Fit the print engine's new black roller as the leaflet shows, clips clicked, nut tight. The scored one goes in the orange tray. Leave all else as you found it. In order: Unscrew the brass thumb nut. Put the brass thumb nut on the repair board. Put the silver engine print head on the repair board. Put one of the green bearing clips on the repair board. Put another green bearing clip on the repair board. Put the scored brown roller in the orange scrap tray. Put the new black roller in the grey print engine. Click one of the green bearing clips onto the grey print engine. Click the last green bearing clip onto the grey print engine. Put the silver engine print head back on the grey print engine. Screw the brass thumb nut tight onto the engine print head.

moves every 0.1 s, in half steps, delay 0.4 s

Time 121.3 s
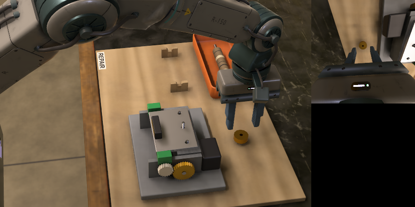C542 R542681436500600500401500485042e474584395

R501542498
R500536500
R500522500
R499510502
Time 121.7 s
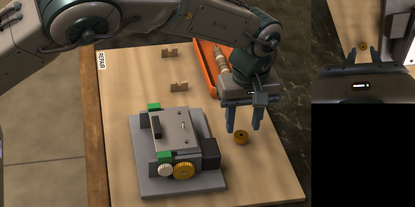C542 R542685437500600500401500485042e475585396

R500504500498500499460
R500502500498500499460
R500500500500500500473
hold
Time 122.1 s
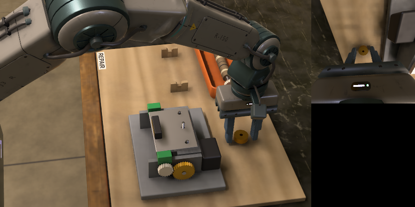C542 R542691436500600500401500485042e477588396

R500496500
R500482500
R500460500
R500430500
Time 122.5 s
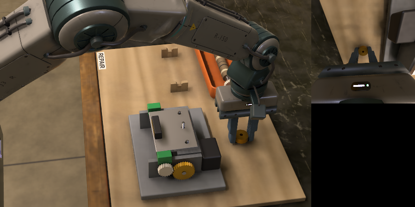C542 R542691436500600500401500485027e477588397

R496408498
R485402495500496500500
R469410491500488500500
R457436487499456502500e462460470
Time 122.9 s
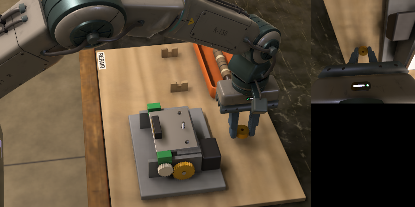C542 R542686436500600500401500485027e476586396

R449462486499422502500e467470459
R440486481499404502500
R429494480500400500500
R429498480500400500500
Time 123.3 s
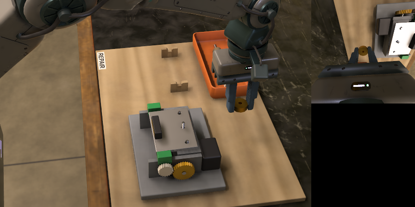C542 R538667435501600500403501478027e468577394

R438502480497404501500
R444508483497418501500
R449512486499436502500
R462520490501464503500
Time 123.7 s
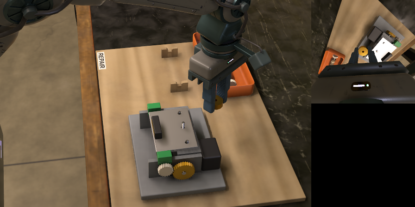C542 R527664432501600500432501427027e460570385

R480526495
R494520499
hold
hold
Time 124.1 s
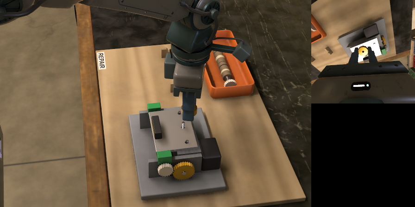C542 R513666428500600500489500401027e454566379

hold
R500508500
R500516500
R500520500
R500518500501506498500
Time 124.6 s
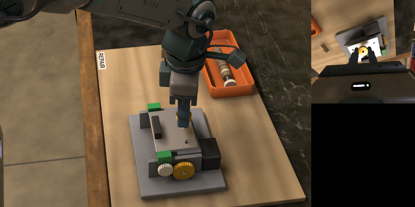C542 R512669428500600500491500400027e454566378

R500512500501546498500
R500504500501588498500
R500504500500612500500
R500504500500616500500
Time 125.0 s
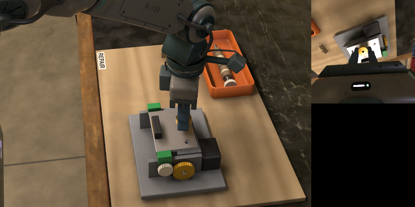C542 R512671428500600500490500400027e455567378

R500504500501616498500
R500504500501616498500
R500504500501618498500
R500504500501618498500
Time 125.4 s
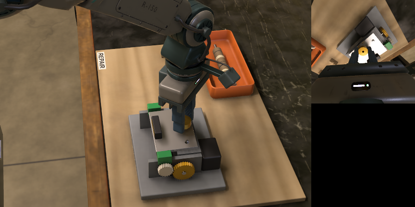C542 R512673428500600500442500418027e454565383

R500504500501616498500e490492524
R500504500501616498500
R500504500502618496500
R500504500502618496500
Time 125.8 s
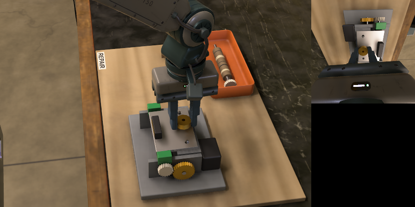C542 R512673428500600500401500488027e451563391

R500504500501616498500
R500504500501616498500
R500504500501618498500
R500504500501618498500
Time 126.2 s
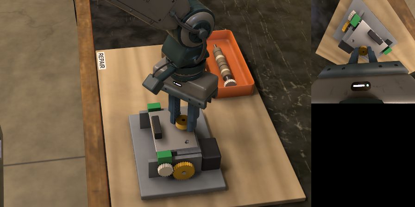C542 R512673428500600500425500566027e449561396

R500504500501616498500
R500504500501616498500
R500504500501618498500
R500504500501618498500
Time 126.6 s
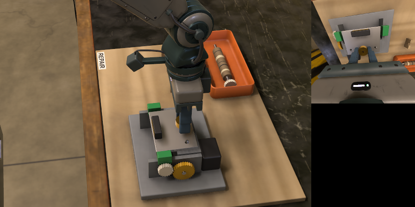C542 R512673428500600500499500600027e447561402

R500504500501616498500
R500504500501616498500
R500504500502618496500
R500504500502618496500
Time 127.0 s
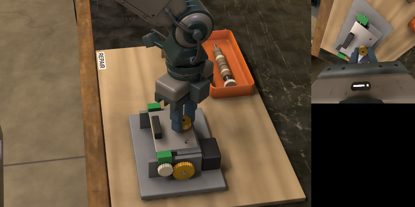C542 R512673428500600499573500568027e445560408

R500504500501616498500e494502521
R500504500501608498500
R500504500501570498500
R500504500499528497500
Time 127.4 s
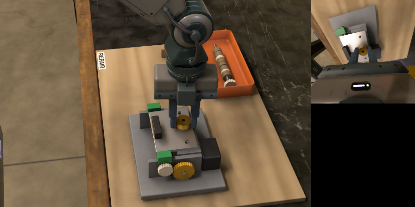C542 R512673428500600500600500491027e444561413

hold
R500504500500502500500
hold
hold
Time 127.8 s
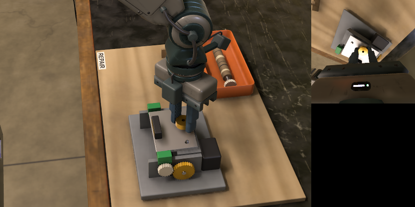C542 R512673428500600500570500429027e443561417

R500500500
hold
hold
hold
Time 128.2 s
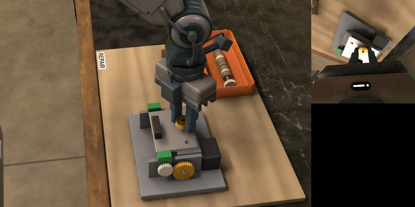C542 R512673428500600500568500427027e442561417

R500500500500500500515
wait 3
R500500500500496500500
R500502500500462500500
R500502500500418500500
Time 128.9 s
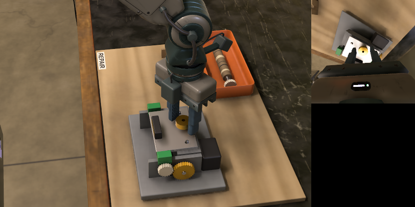C542 R512673428500600500568500427042e442561417

R498502499498392499500
R498500499498386499500
R500500500500384500500
R501500498499384502500
R501500498499386502500
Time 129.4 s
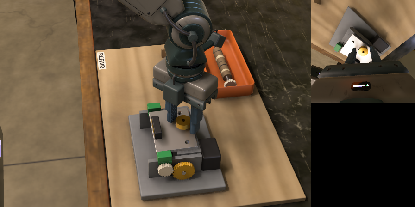C542 R512673428500600500586500449042e443561415

R500498500499386502500
R500498500500384500500
R500500500500384500500
R500500500500386500500
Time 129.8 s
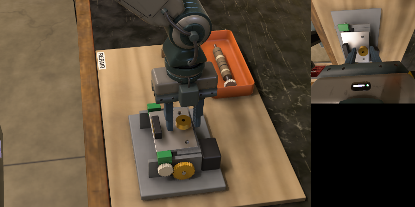C542 R512673428501600500596499529042e444560410

R500500500497386501500
R500500500497384501500
R500500500499384502500e512504468
R500500500500384500500
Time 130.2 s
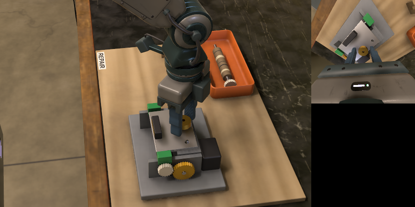C542 R512673428501600500542500591042e445560405

R501500498500386500500
R500498500497386501500
R500498500497384501500
R500500500500384500500
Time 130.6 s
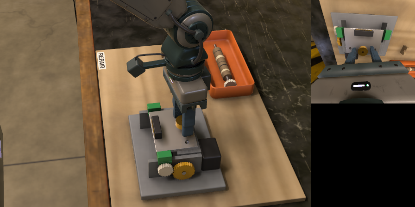C542 R512673428500600500461500592042e447561400

R500500500500386500500
R500500500499386502500
R500500500497388501500
R501500498500412500500e512510468
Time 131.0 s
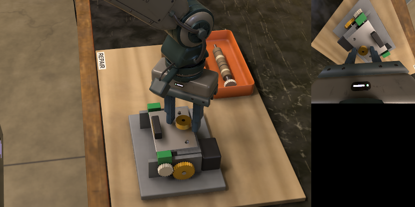C542 R512673428501600499406501533042e449562394

R500500500500446500460
R500500500500476500460
R499500502500492500469
hold
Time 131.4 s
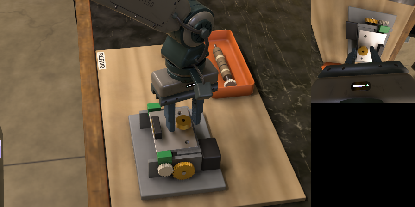C542 R512673428500600500412500453042e452563388

R499500502500504500500
R497500501500538500500
R497500501500582500500
R499500502501608498500
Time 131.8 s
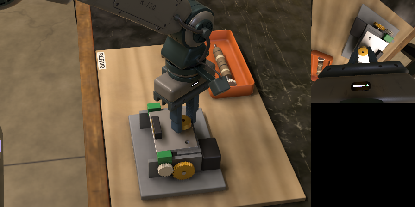C542 R512673428500600500427500432027e453564385

R499500502503616499500
R499500502503618499500
R500500500501616498500
R502500501501616498500
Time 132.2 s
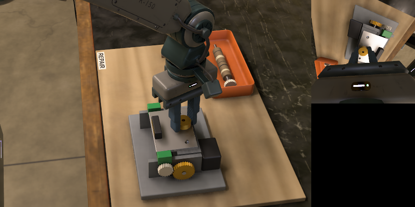C542 R512673428500600500411500455027e452563387

R502500501501616498500
R502500501501616498500
R502500501501616498500
R502500501502614496500
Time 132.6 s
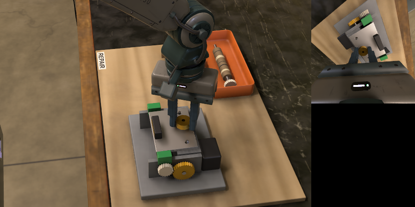C542 R512673428500600500407500536027e449562394

R502500501502614496500
R503500499501616498500
R503500499501616498500
R503500499501616498500
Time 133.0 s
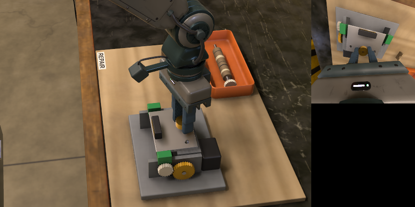C542 R512673428500600500465500593027e447561400

R503500499501616498500
R501500498501616498500
R501502498501614498500e494500517
R501502498501614498500
